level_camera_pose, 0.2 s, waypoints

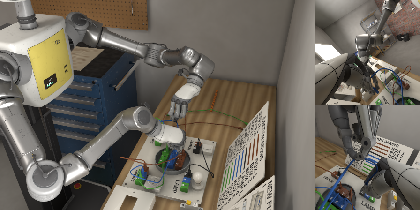R 48 799 902, 11 94 31, 98 -6 -18, 0, tips 17 39 134, 18 61 135, 7 48 68, -11 47 60. L 48 711 949, -20 94 -29, 51 35 79, 0, tips 19 -47 123, 20 -58 125, 7 -48 68, -11 -46 60. Base. Camera 966, -2 56 83, 100 3 0
R512700476511594531598494482000t500500500i500500500m500500500r500500500 L512678487480594471551535579000t500500500i500500500m500500500r500500500 B500500500

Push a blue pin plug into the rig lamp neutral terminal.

R515700473516594529594494466000t504536482i507465480 L517681486481594471551535579000t502484491i502516490
